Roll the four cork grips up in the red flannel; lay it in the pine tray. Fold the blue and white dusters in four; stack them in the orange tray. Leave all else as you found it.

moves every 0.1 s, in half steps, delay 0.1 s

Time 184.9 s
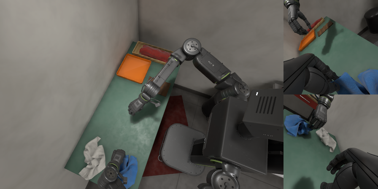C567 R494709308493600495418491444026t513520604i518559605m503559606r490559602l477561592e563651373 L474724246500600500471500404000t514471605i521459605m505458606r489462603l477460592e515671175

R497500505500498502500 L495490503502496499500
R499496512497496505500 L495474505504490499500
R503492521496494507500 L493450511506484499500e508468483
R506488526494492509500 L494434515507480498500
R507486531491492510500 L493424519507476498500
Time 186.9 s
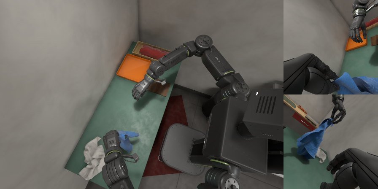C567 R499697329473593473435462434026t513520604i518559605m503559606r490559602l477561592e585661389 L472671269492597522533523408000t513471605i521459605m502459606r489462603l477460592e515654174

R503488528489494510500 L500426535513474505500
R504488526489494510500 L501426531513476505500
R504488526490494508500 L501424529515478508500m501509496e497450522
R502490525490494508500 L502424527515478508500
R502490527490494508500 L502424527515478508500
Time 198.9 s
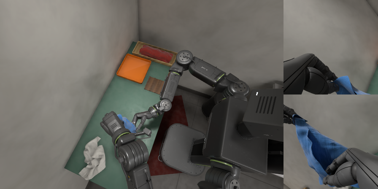C567 R494682278463500407407500537000t512532606i518545606m503543607r489539602l477547592e561672372 L474640282474590534556543429000t512472605i519459605m502459606r489462603l477460592e513641182

Rt501512496i499495498m500495497l500493499
Rt501521493i499490496m501492496
Rt502528489i498486494m501491495
R494504501t502528489i498485494
hold
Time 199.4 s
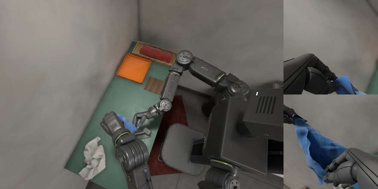C567 R494682278463500407407500537000t514537605i521545606m502537605r489538602l476540591e561672372 L474640282474590534556543429000t512472605i519459605m502459606r489462603l477460592e513641182

R492504500
R492504500t502525489
R492504500
R492504500
R492504500
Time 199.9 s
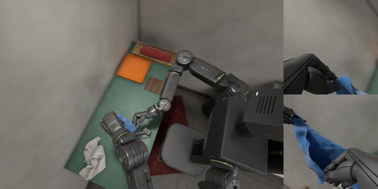C567 R494682279463500407407500537000t514538605i522544606m503537605r489538602l476540591e561673372 L474640282474590534556543429000t512472605i519459605m502459606r489462603l477460592e513641182

R492504500
R492504500
hold
hold
hold
hold
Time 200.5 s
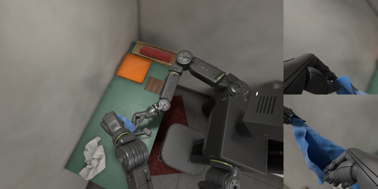C567 R493682279463500407407500537000t514538605i522544606m503537605r489538602l476540591e561673372 L474640282474590534556543429000t512472605i519459605m502459606r489462603l477460592e513641182

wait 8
R494502509506500501500 L494504501
R493502521513498499500 L493506504
R491500537521496499500 L490510508498498500500
R490498549528496497500e545418544 L487514511e496482517
R490496557532494496500e548398541 L487514511498496500500e497476522
R490494559534494496500e551386535 L486514513
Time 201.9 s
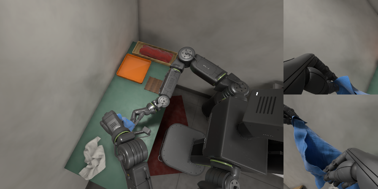C567 R492682284465509407406497535000t514538605i522544606m503537605r489538602l476540591e564667375 L473641284473591533557542429000t512472605i519459605m502459606r489462603l477460592e513641183

R490494559534494494500e553388527 L487514511499496498500
R489494561534494494500e556392522 L486516513
R487494561536496495500e554396513 L485518513499496498500
R485492562538496497500e554396505 L484520515499496498500
R483490560540496497500e552396496 L482522516497496497500
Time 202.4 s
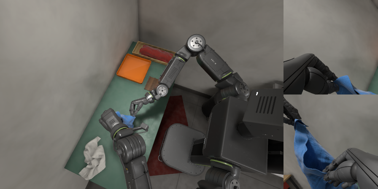C567 R491681296469532410405492530000t514538605i522544606m502537605r489538602l476540591e569646378 L471644286473591532559541430000t512472605i519459605m502459606r489462603l477460592e511640185

R481486561540498497500e552398490 L481524518496496499500
R479486559542498498500e549404485 L479526518496494499500
R477484560542498498500e548412481 L481526520499494498500
R477484558542498498500 L481526520499494498500
R477484560542498498500 L479528519499494498500
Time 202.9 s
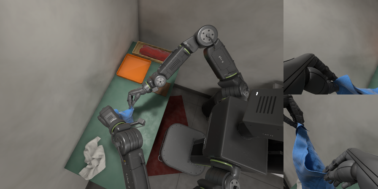C567 R488679309471555422404485524000t514538605i522544606m502537605r489538602l476540591e574628373 L468648290473592528562539432000t512472605i519459605m502459606r489462603l477460592e509640189

R477484558542498498500 L479528519497494497500
R477484560542500498500 L479528519497494497500
R477484558542500498500 L481526520497494497500
R476482556542500498500 L479528519499494498500
R474482553543502500500e533464490 L478530521499494498500
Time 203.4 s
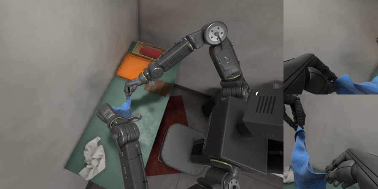C567 R484676322473576440404480518000t513539605i522544606m502538605r489538602l476540591e576617366 L464653294474593526565536433000t512472605i519459605m502459606r489462603l477460592e507641194

R473480553543504500500e532472496 L476532523499494498500
R470480556545506503500e529478499 L476532523497494497500
R466476562547506503500 L477532525497494497500
R468478556545506503500 L476532523499494498500
R469480552545504503500e521480497 L476532523499494498500
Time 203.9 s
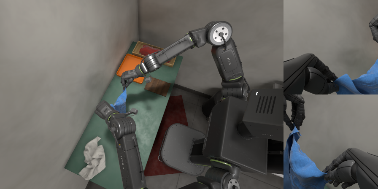C567 R480672334471589466404474513000t513539605i522544606m502538605r489538602l476540591e577613362 L461659299475594523569534436000t512472605i519459605m502459606r489462603l477460592e505642200

R469480550545504503500e519482497 L476532523499494498500
R471480551543504502500e520486501 L478530523499494498500
R474484545535504500500e520490503 L481528520499494498500
R479488536529504501500e521492507 L484522517499496498500
R485492521e524492512 L487514509
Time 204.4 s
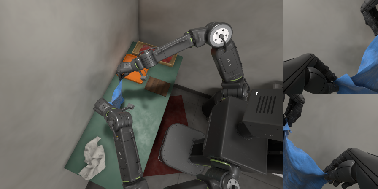C567 R474667345469595494405470507000t513540605i522544606m502538605r489538602l476540591e575611359 L457665304476595520572532438000t512472605i519459605m502459606r489462603l477460592e503643207

hold
R493500502
hold
hold
hold
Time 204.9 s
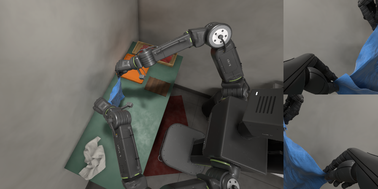C567 R473666348469595501405469506000t513540605i522544606m502538605r489538602l476540591e574611358 L456666305476595520573531439000t512472605i519459605m502459606r489462603l477460592e503643208

hold
hold
R500504498500500498500 L501504496498506500500
R507504496e537492524 L508506494498514500500
R515506491501500496500e543492527 L515508491496524501500
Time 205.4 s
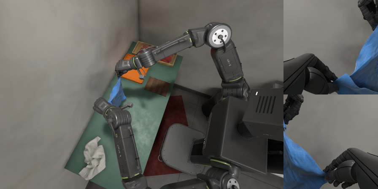C567 R473666348469595501405469506000t513540605i522544606m502538605r489538602l476540591e574611358 L456666305476595520572531438000t512472605i519459605m502459606r489462603l477460592e503643208

R521506489e548490530 L521510489494534501500
R526506488501502496500e550490531 L524510487491540502500
R528506488501502496500e552490531 L526510486489542501500
R528506488501502496500e550494533 L528512486489542501500
R528508488501502496500e550496533 L528510486492542500500
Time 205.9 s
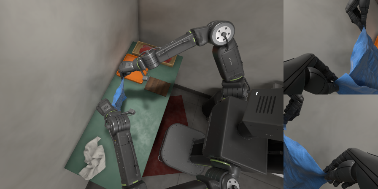C567 R478667346471596502405470506000t513540605i522544606m502538605r489538602l476540591e578611361 L461667303479596520556529422000t512472605i519459605m502459606r489462603l477460592e503645203

R526508488501500494500e550498533 L528510486492542500500
R526508486e550500533 L526510486492542500500
R526506486499500494500e550500533 L527512484491542502500
R528508486499502496500e551502535 L526512486491542502500
R528508488499502496500e549502535 L526510486491544502500t503472489
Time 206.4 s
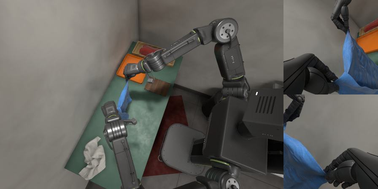C567 R485668343473596502404473507000t513540605i522544606m502538605r489538602l476540591e581611364 L467669300484597519531523408000t512472605i519459605m502459606r489462603l477460592e503648200

R528508488501502496500e549504535 L526510486489544501500
R528508488501502496500e549506535 L526510486491542502500i497513494
R528508486499502494500e549508535 L526512486491542504500
R528508488e548508532 L526514486492542506500
R526510488499502494500e548508532 L528514486494544507500
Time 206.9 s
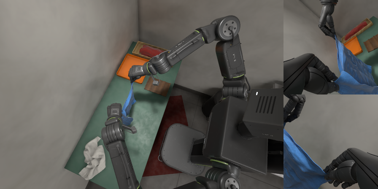C567 R491669341476597503403476508000t513540605i522544606m502538605r489538602l476540591e585612368 L474670297487598517502518402000t512471606i519458605m502459606r489462603l477460592e503651199

R528510488499502494500e546510532 L528514486494544507500m502509496
R528512486499502494500e545512534 L529514484494544507500
R528510486499502494500e545512534 L528514486494544509500
R528510488499502494500e546514532 L528514486494542509500
R528510488499502494500e546514532 L528516486494542509500
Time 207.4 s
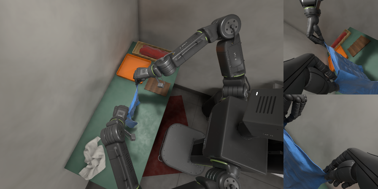C567 R498670338479598502403479509000t513540605i522544606m502538605r489538602l476540591e588614371 L481673295486598517471512405000t513471606i519457606m502460606r489462603l477460592e503654199

R528510488499502494500e546516532 L527514484494542509500
R528510488499502494500e544516531 L527514484494544509500
R528510488499502494500e544516531 L527514484494544509500
R528512488499502494500e544518531 L527514484494544509500e499482514
R525512490499502494500e542518529 L526514486494542509500e501472513
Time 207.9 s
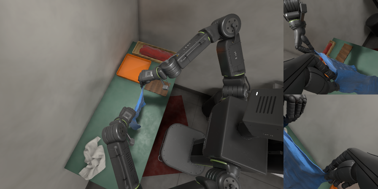C567 R505672336483599502402483511000t513540605i522544606m502538605r489538602l476540591e590616374 L487675292485597517443506418000t513471606i519456606m502461606r489462603l477460592e502656199

R523510491e543514527 L522512487494536507500e501468511
R516506494501500496500 L517512490497528505500e501470511
R509504496501500496500 L508508492497518503500
Lt501473489
hold
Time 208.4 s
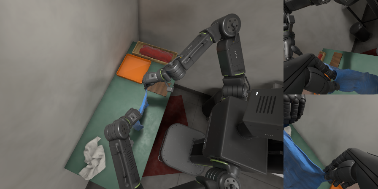C567 R510673334486599502402486511000t513540604i522544606m502538605r489538602l476540591e591618376 L493677290484597519425500434000t514470606i519455606m502461606r489462603l477460592e503653200

L495504497
hold
hold
hold
hold
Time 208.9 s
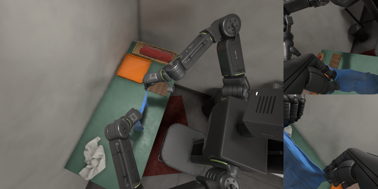C567 R510673334486599502402486511000t513540604i522544606m502538605r489538602l476540591e591617375 L493677290484597518424500435000t514470606i519455606m502461606r489462603l477460592e503653200

hold
hold
R489492501501500502500 L489502501499492498500
R482478500501500506500 L484500508497484495500e500470516
R469460499501500511500 L477496517494474492500e503454519
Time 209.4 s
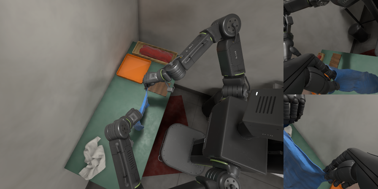C567 R510673334486599502402486511000t513540604i522544606m502538605r489538602l476540591e591617375 L493677290484597518424500435000t514470606i519455606m502461606r489462603l477460592e503653200

R462444497502500515500 L472494522492466490500
R456436495504502517500 L469492527492460490500
R454432493503502519500 L468492529493456488500
R454432493502500519500 L468492529493456488500
R456434493502500519500e527486498 L468492529493456488500
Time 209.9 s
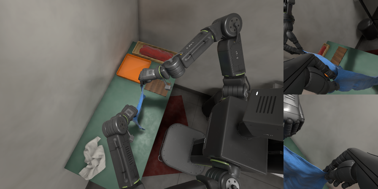C567 R503662333477597503404476511000t513540604i522544606m502538605r489538602l476540591e590615373 L489675294487599510441501419000t514470606i519456606m502460607r489462603l477460592e502648204

R460442494502500515500 L473494526494464490500
R468454496501500513500 L479496519496472493500
R478474497 L485498511497482497500
hold
hold
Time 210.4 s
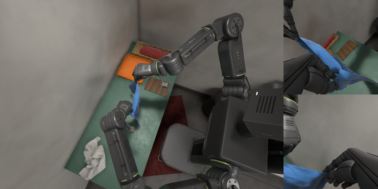C567 R496650332467594504406467511000t513540604i522544606m502538605r489538602l476540591e589612370 L484674299492600504462500407000t514470606i519456606m502460607r489462603l477460592e502645208

hold
hold
hold
R496502499 Lt501478491i497512495m502505496r500497500l499497500
Lt500494496i499496500m501493499r499488501l498489501
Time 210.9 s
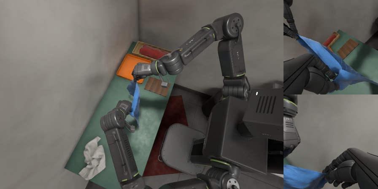C567 R496650332466594504407466511000t513540604i522544606m502538605r489538602l476540591e589612370 L484674299492600503464500407000t514470606i519456606m502460607r489462603l477460592e502645209

Lt499511499i499485500m501481499r499480501l498480501
Lt499516499i500482500m501479499r499479500l501478500
Lt499518500i499483499m501484499r501486499l502486499
Lt500509500i500492499r501492499l502493499
Lt500503500l501497499
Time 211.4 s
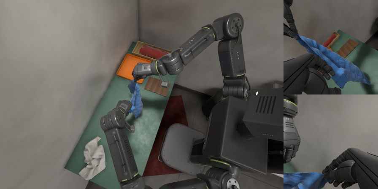C567 R496650332466594504407466511000t513540604i522544606m502538605r489538602l476540591e589612370 L484674299492600503464500407032t513483604i518438606m503438605r488439603l476437592e502645208

hold
hold
hold
hold
hold
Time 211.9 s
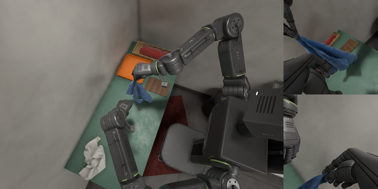C567 R496650332466594504407466511000t513540604i522544606m502538605r489538602l476540591e589612370 L484674299492600503464500407038t513486604i518436605m503436605r489435602l477434591e502645208

hold
hold
hold
hold
L495500497499498496500
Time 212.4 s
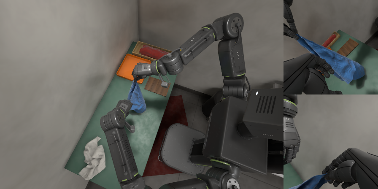C567 R496650332466594504407466511000t513540604i522544606m502538605r489538602l476540591e589612370 L484674299492600503464500407038t513486604i518436605m503436605r489435602l477434591e502645208

L492494492498494491500
L486484482496486484500
L482474473495478478500e508468500
L479474468494474474500
L480480466495472472500
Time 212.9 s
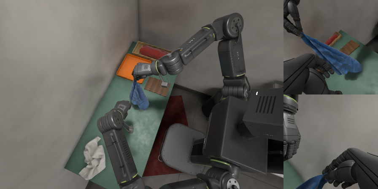C567 R496650332466594504407466511000t513540604i522544606m502538605r489538602l476540591e589612370 L483671297499600501469500405038t513486604i518436605m503436605r489435602l477434591e503644208

L481490469497472470500
L482502473501470469500
L483512475504470468500
L485516476504470468500
L485518476504472468500
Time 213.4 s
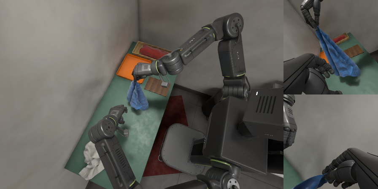C567 R496650332466594504407466511000t513540604i522544606m502538605r489538602l476540591e589612370 L481669291520598502490504401038t513486604i518436605m503436605r489435602l477434591e503644204

L485518476503472470500
L483518477503472470500
L483518475503470470500
L485518476504470468500e510500469
L485518476506470468500e510500467
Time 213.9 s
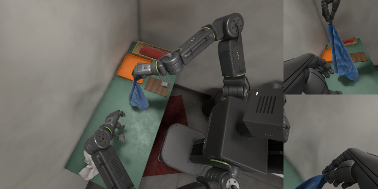C567 R496650332466594504407466511000t513540604i522544606m502538605r489538602l476540591e589612370 L480672286539591510512506401038t513486604i518436605m503436605r489435602l477434591e504649199

L485518476506470468500
L485518476506470468500
L486520474504472468500
L485520476503472470500
L485522476505472470500
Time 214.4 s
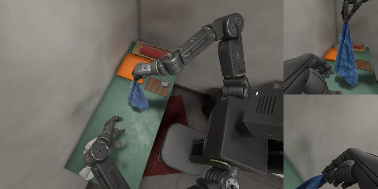C567 R496650332466594504407466511000t513540604i522544606m502538605r489538602l476540591e589612370 L478674282555580524534505406038t513486604i518436605m503436605r489435602l477434591e505652192

L487524478509470471500
L488526481515472471500
L490530483521472474500
L491532485525472475500e525538450
L491534487525470475500e525544450
